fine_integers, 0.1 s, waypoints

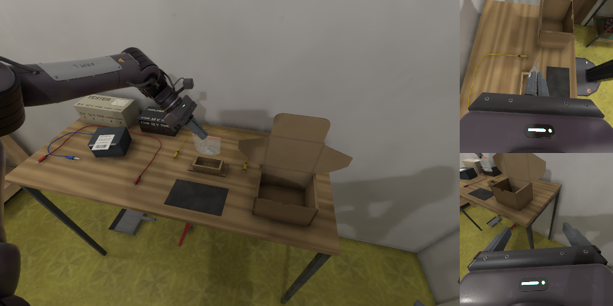R 323 -358 144, 78 48 -39, 54 -84 5, 110. L 624 223 192, -1 -65 -76, -100 0 1, 2. Base. Head 13 44. Camera 144 26 615, 69 16 -70, 22 -97 0
32251,-35757,14414,-23041,-7216,-15508,11000,62446,22280,19194,18063,-18105,6614,175,0,0,0,2256,7687

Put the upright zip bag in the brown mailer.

31448,-36650,14308,-22971,-7181,-15571,11000,61659,21277,19924,18104,-18285,6613,285,-4371,-4124,18,2169,7706
